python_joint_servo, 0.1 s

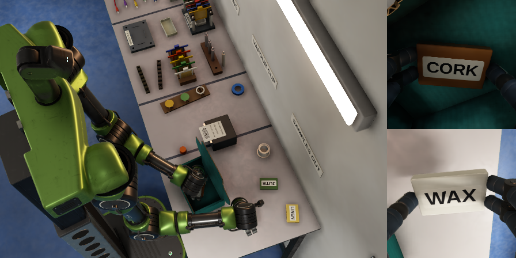R joints 24 -2 99 34 -99 72, 453 -336 962, 13 -14 -98, -10 -99 13, 70, tips 0 -44 145, 12 43 147, -12 43 146. L joints -57 12 67 -37 -94 -67, 367 -99 883, -1 -1 -100, 60 80 -1, 70, tips 0 45 145, 12 -42 146, -12 -42 146. Torso joints 825. Base. Camera 113 -737 2707, 18 43 -88, 89 -46 -5
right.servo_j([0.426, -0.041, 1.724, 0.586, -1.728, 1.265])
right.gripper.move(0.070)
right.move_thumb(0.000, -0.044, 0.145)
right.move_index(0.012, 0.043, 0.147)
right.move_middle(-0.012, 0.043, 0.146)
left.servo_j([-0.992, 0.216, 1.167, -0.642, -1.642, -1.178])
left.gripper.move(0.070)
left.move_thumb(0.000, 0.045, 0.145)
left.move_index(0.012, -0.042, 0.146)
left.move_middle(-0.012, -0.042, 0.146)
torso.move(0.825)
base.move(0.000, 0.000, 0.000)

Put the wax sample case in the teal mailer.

right.servo_j([0.442, -0.082, 1.779, 0.474, -1.837, 0.954])
right.gripper.move(0.055)
right.move_thumb(0.000, -0.032, 0.144)
right.move_index(0.012, 0.033, 0.146)
right.move_middle(-0.012, 0.033, 0.145)
left.servo_j([-0.993, 0.215, 1.169, -0.642, -1.641, -1.178])
left.gripper.move(0.069)
left.move_thumb(0.000, 0.046, 0.145)
left.move_index(0.012, -0.043, 0.147)
left.move_middle(-0.012, -0.043, 0.147)
